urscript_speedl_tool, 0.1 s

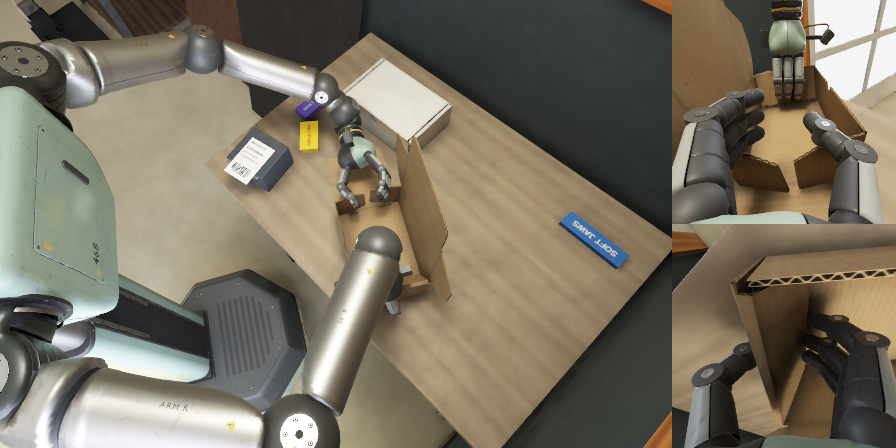R 17 928 241, 14 99 3, -21 0 98, 37, tips 0 -28 145, 23 33 147, 0 27 147, -23 27 147. L -24 871 444, 21 7 -97, -95 25 -19, 41, tips 0 30 145, 23 -28 147, 0 -29 147, -23 -28 146. Base. Camera 967, -10 91 40, 99 11 0

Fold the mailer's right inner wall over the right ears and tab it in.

speedl(in_tool([0.002, -0.008, 0.002, 0.00, 0.00, 0.00]), a=5) # right
rq_move(182) # right
set_thumb([0.000, 0.000, 0.000]) # right
set_index([0.000, -0.016, 0.000]) # right
set_middle([0.000, 0.000, 0.000]) # right
set_ring([0.000, 0.000, 0.000]) # right
speedl(in_tool([0.000, 0.000, 0.000, 0.00, 0.00, 0.00]), a=5) # left
rq_move(166) # left
set_thumb([0.000, 0.000, 0.000]) # left
set_index([0.000, 0.000, 0.000]) # left
set_middle([0.000, 0.000, 0.000]) # left
set_ring([0.000, 0.000, 0.000]) # left
set_base([0.000, 0.000, 0.00])
